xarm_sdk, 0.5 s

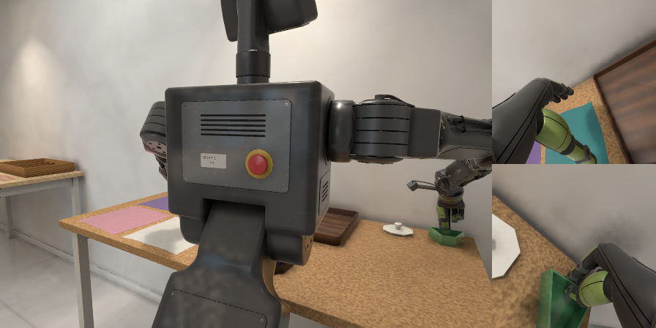R 630 -453 28, -2 -12 -99, 99 -13 0, 0, tips 14 38 125, 24 50 126, 6 52 124, -10 40 65, -21 39 58. L 546 196 210, 0 0 -100, -100 0 0, 96, tips 15 12 123, 21 -106 124, 4 -106 125, -13 -107 122, -28 -104 102. Base. Camera -499 -218 386, 91 40 -14, 40 -92 1
right.set_servo_cartesian([630.5, -453.3, 27.9, -179.8, 7.0, 82.7])
right.set_gripper_position(0)
right.move_thumb(14.5, 37.9, 124.5)
right.move_index(23.8, 50.1, 125.6)
right.move_middle(6.2, 51.8, 124.3)
right.move_ring(-9.8, 40.2, 64.8)
right.move_little(-21.5, 39.2, 58.4)
left.set_servo_cartesian([546.4, 195.9, 210.4, 179.9, 0.0, -90.0])
left.set_gripper_position(850)
left.move_thumb(15.0, 12.0, 123.1)
left.move_index(21.1, -105.7, 124.2)
left.move_middle(4.0, -106.2, 125.3)
left.move_ring(-12.6, -106.9, 121.5)
left.move_little(-28.1, -104.4, 102.2)
base.move(0.0, 0.0, 0.0)

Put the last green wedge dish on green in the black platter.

right.set_servo_cartesian([628.5, -453.2, 54.7, -179.8, 7.0, 82.7])
right.move_thumb(18.4, 69.1, 110.5)
right.move_index(20.8, 39.2, 119.9)
right.move_middle(5.6, 40.3, 119.1)
right.move_ring(-9.7, 40.2, 59.0)
right.move_little(-20.8, 39.5, 54.1)
left.set_servo_cartesian([546.4, 195.6, 210.5, 179.8, 0.0, -90.0])
base.move(0.1, 0.0, 0.0)
